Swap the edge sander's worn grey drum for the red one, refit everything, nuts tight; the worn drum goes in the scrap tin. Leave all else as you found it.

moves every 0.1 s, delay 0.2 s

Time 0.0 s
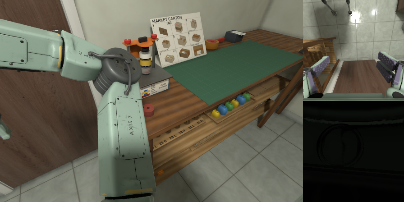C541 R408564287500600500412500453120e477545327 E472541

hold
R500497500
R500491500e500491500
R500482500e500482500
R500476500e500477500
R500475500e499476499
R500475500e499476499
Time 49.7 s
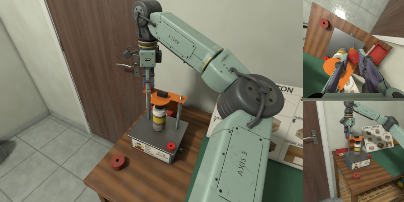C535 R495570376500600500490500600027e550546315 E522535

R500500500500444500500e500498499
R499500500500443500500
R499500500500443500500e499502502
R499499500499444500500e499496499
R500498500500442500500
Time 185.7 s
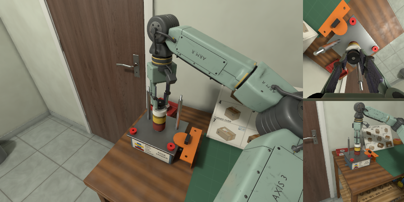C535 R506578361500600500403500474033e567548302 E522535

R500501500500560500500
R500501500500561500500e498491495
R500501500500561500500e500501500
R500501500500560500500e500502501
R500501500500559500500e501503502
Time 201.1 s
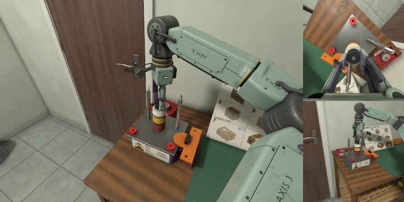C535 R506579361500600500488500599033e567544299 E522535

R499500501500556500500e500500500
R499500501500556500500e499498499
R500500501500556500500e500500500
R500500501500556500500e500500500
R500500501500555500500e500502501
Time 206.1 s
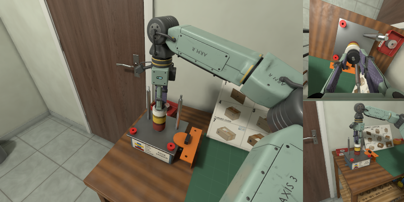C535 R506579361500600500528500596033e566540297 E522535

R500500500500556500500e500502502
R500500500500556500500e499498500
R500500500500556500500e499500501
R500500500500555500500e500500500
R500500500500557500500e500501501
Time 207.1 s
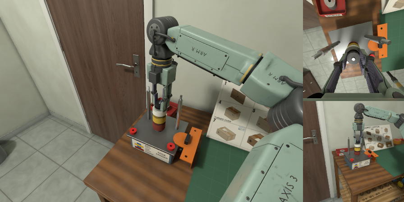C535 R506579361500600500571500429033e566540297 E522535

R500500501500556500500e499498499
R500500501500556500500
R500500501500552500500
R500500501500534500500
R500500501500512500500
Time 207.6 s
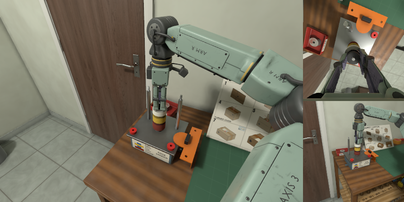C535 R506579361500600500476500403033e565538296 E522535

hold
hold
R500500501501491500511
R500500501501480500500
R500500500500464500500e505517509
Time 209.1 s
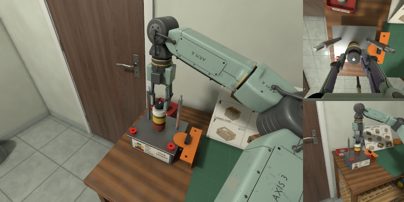C535 R506579361500600500595500468044e567548302 E522535

R500500500500442500500e500500500
R500500500500442500500e501499499
R500500500500442500500e501503501
R501500499500442500500e501500499
R501500500500441500500e500501500
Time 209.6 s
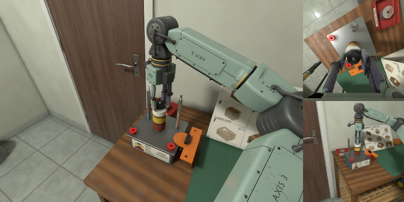C535 R506579361500600500574500567044e567548302 E522535

R500500500500442500500e500499499
R500500500500442500500e500501501
R500500500500443500500e500499500
R500500500500442500500e500501501
R501500500500442500500e500499499
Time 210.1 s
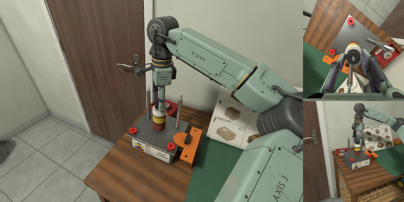C535 R506579361500600500476500597044e567549302 E522535

R500500500500447500480
R500500500500474500500
R500500500500506500500
R500500500500533500500
R500500500500550500500
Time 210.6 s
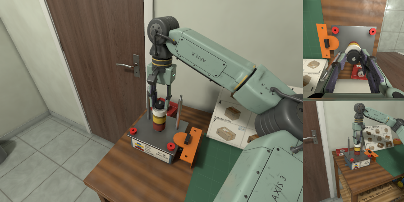C535 R506579361500600500410500543037e567550302 E522535

R500500500500557500500e497477488
R500500500500557499500
R500500500500557500500e497488494
R500500500500557500500e499495498
R500500500500558500500e500501501
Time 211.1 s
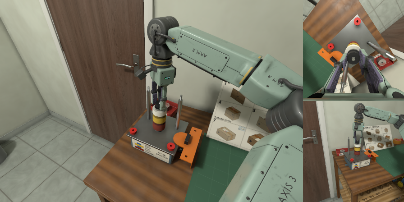C535 R506579361500600500472500596032e567541298 E522535

R500500500500558500500e499500501
R500500500500559500500e499501502
R500500500500557500500e499497500
R500500500500558500500e499498500
R499500500500558500500e499501501
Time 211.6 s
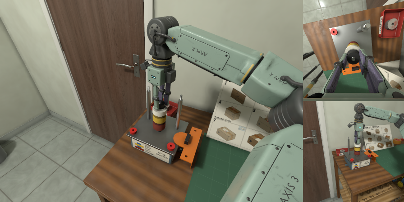C535 R506579361500600500570500572032e566540297 E522535

R499500500500557500500e499499500
R500500500500557500500e500501501
R500500500500559500500e500499500
R500500500500557500500e500501501
R500500501500557500500e500501501
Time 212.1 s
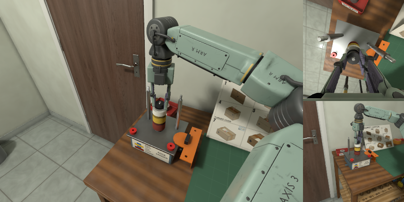C535 R506579361500600500596500473032e566540297 E522535

R500500501500556500500e500501501
R500500501500552500500
R499500500500546500500e500500500
R501500500500538500500
R500500500500529501500e500498498
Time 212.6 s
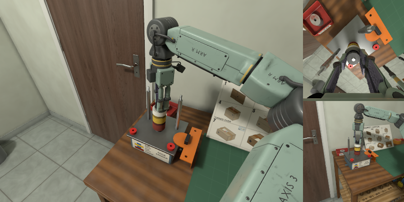C535 R506580361500600500529500404034e566539297 E522535

R499500500500518500500
hold
hold
hold
R500500500500500500500
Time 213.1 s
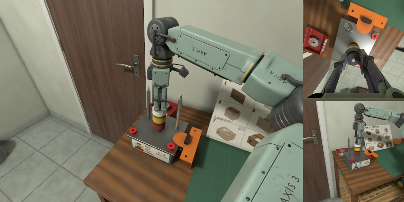C535 R506580361501600500487500401032e566539296 E522535

hold
hold
hold
R500500500
hold
hold
hold
R500500500500500500514
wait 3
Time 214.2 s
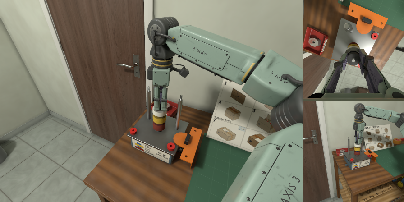C535 R507580361501600500487500401033e566539296 E522535

hold
hold
R500499500
R499493500500497501500
R499487500500492501500
R505482496500484500500
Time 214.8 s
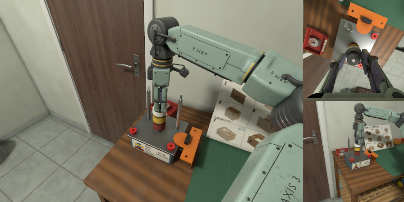C535 R507579361501600500487500401046e566539296 E522535

R514482491500477500488
R525492485500474500500
R533507479500472500500
R539519474500469500500
R541528473500466500500e533525465
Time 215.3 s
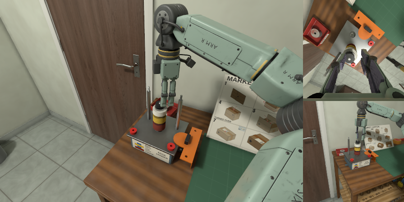C535 R512572357500600500519500402039e569540293 E522535

R535538477500462500500e527521465
R526545483499460500500e521521471
R515543490499465500500e513518482
R507535496500474500500e507508488
R502525498500485499500e503503494
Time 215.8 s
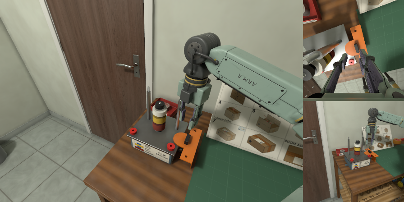C535 R531589345500600500576500435034e585553276 E522535

R501516499e501503499
R500508500e501503500
hold
hold
hold
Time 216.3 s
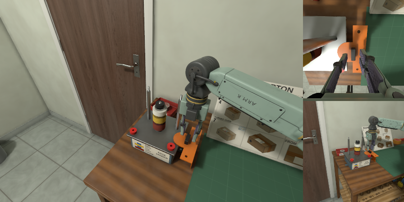C535 R533602343500600500589500455034e587556273 E522535

R500506500
R500513500
R500517500
R500516500500501501466
R500509500
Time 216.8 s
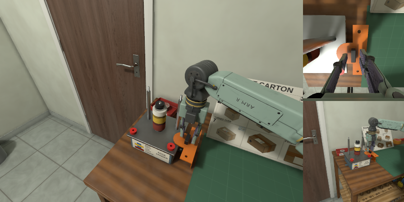C535 R533605343500600500589500455034e588557273 E522535

R500503500500500500500
hold
hold
hold
hold
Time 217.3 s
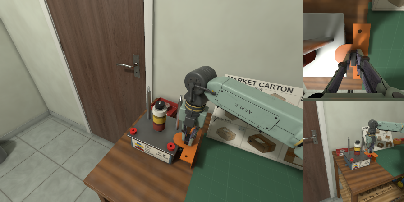C535 R533609344500600500589500454014e588559273 E522535

hold
hold
hold
R500494500500497500500
R500487500500494500500
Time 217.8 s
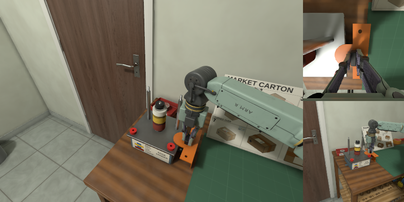C535 R533609343500600500589500454013e588559273 E522535

R500474500500489500500
R500462500500484500500
R500451500500479500500
R500445500500476500500
R500441500500474500500e487469502
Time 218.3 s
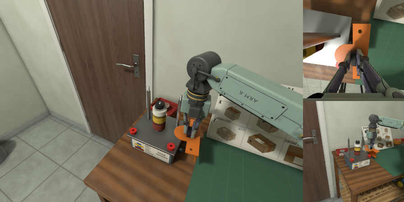C535 R533596343500600500596500473013e587556273 E522535

R499441501500474499500e485468504
R498444505500472499500e484477512
R495453510500471500500
R493466517500472500500
R489481522500474500500e482490524
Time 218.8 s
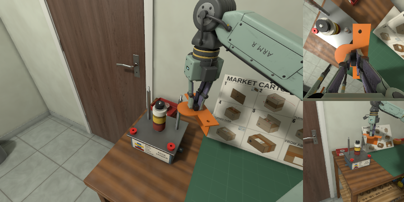C535 R532565345500600500598500522013e581543277 E522535

R481496529500473499500e481494528
R472505533500470499500e478501535
R463508530500468500500
R459508524501469500500
R464506516501475500500
